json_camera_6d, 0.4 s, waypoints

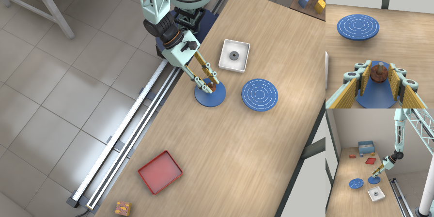R 199 -104 1158, 64 64 43, -60 76 -24, 40. Camera 1139, -8 -35 -93
{"arm": {"position": [0.199, -0.104, 1.158], "rotation": [0.480, 0.108, -0.871, -0.605, 0.760, -0.239], "gripper": 0.040}}

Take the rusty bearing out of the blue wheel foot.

{"arm": {"position": [0.190, -0.124, 1.088], "rotation": [0.474, 0.119, -0.872, -0.621, 0.748, -0.236], "gripper": 0.030}}
